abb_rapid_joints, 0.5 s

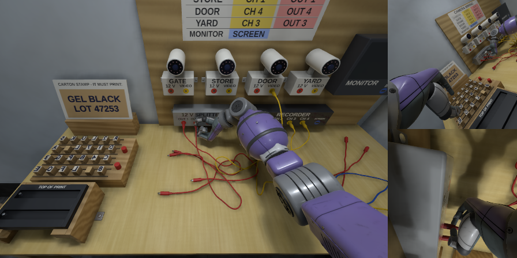R joints 78 7 -26 47 63 -71 125, 681 0 67, 40 91 -15, -18 -8 -98, 0, tips 14 35 106, 19 55 108, 6 45 62, -10 43 56. L joints -25 57 67 113 107 -55 -37, 381 460 222, 35 -14 -93, -86 35 -38, 17, tips 15 -24 124, 16 -69 125, 6 -43 74, -10 -40 66. Torso joints 409. Base. Head 0 43. Camera 177 0 515, 74 0 -68, 0 -100 0
T_ROB_R: MoveAbsJ [78.0,7.0,-25.6,47.4,63.5,-71.1,125.5], vmax, fine, tool0;
T_ROB_R: g_MoveTo 0.0;
T_ROB_R: Set_thumb [14.3,35.1,106.1];
T_ROB_R: Set_index [18.9,55.3,108.2];
T_ROB_R: Set_middle [6.1,44.6,62.2];
T_ROB_R: Set_ring [-10.1,43.0,55.5];
T_ROB_L: MoveAbsJ [-24.8,56.6,67.1,112.7,107.5,-55.3,-37.1], vmax, fine, tool0;
T_ROB_L: g_MoveTo 17.3;
T_ROB_L: Set_thumb [15.1,-24.1,124.1];
T_ROB_L: Set_index [15.5,-69.3,125.1];
T_ROB_L: Set_middle [6.4,-43.4,74.2];
T_ROB_L: Set_ring [-10.3,-40.2,66.4];
Set_torso [409.1];
Set_base [0.0,0.0,0.0];
Set_head [-0.1,42.5];

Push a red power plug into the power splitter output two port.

T_ROB_R: MoveAbsJ [73.6,11.0,-24.8,57.6,63.7,-74.5,129.5], vmax, fine, tool0;
T_ROB_R: g_MoveTo 6.5;
T_ROB_R: Set_thumb [14.1,29.4,106.8];
T_ROB_R: Set_index [18.1,61.5,108.4];
T_ROB_R: Set_middle [6.1,44.6,63.2];
T_ROB_R: Set_ring [-10.1,42.7,55.8];
T_ROB_L: MoveAbsJ [-24.8,56.6,67.2,112.8,107.5,-55.3,-37.1], vmax, fine, tool0;
T_ROB_L: g_MoveTo 17.1;
T_ROB_L: Set_thumb [15.0,-24.5,124.2];
T_ROB_L: Set_index [15.5,-69.4,125.0];
T_ROB_L: Set_middle [5.6,-43.4,74.2];
T_ROB_L: Set_ring [-10.3,-40.2,66.6];
